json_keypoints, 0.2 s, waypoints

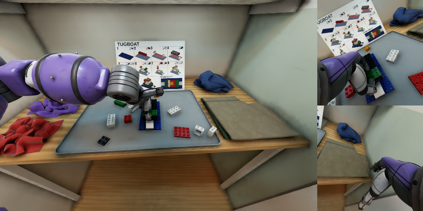R 513 -335 166, 0 0 -100, 99 -14 0, 96, tips 15 -12 123, 21 106 124, 4 106 125, -13 107 122. L 498 182 55, 3 -16 -99, -93 -36 3, 16, tips 18 -25 107, 17 -66 108, 6 -45 63, -10 -43 56. Base. Head 21 39. Camera 204 31 369, 72 27 -63, 35 -94 0
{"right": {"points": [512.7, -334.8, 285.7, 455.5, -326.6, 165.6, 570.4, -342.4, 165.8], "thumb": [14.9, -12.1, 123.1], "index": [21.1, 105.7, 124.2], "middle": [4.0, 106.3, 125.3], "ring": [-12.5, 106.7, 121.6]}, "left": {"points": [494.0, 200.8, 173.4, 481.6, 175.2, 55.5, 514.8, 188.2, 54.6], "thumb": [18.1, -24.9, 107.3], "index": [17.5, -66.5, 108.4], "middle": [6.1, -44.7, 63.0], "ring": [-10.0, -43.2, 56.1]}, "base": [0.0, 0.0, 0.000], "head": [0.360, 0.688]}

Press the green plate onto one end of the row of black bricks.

{"right": {"points": [512.9, -335.2, 285.4, 455.6, -327.1, 165.4, 570.5, -342.9, 165.5]}, "left": {"points": [493.8, 201.1, 167.3, 488.4, 178.0, 49.2, 507.6, 185.5, 48.6], "thumb": [18.4, -38.9, 100.4], "index": [20.2, -52.0, 100.9], "middle": [6.1, -44.9, 63.7]}}
